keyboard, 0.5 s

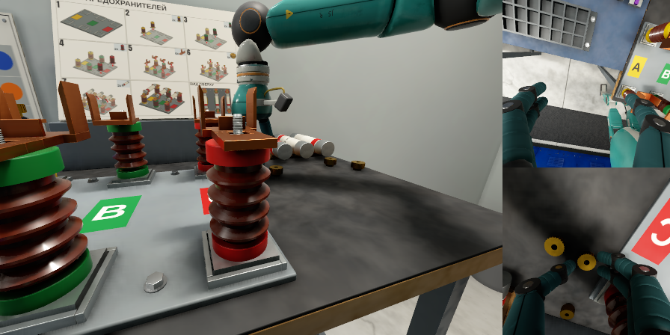R 4 109 388, 1 100 1, -68 1 -73, 30, tips 0 -24 145, 12 23 146, -12 23 147. L -520 -148 83, 0 100 -1, 89 0 46, 113, tips 0 66 146, 12 -64 147, -12 -64 147. Base. Camera 142, 0 29 96, 100 0 0

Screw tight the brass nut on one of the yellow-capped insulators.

R> f10 x25 thumb 0 3 0 index 0 -4 1 middle 0 -3 0 L> d79 f40 w114 x32 thumb 0 -10 0 index 0 18 0 middle 0 18 0
